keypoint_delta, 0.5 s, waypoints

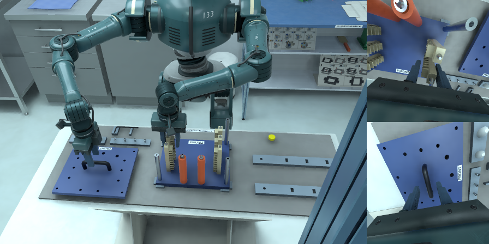R -339 804 723, 0 100 0, 9 0 100, 42. L -74 788 768, 0 100 0, -99 0 11, 36. Base. Camera 901, -3 67 74, 100 4 0

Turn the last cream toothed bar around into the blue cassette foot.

R500500500 L500488500492500501507500499 B500500500
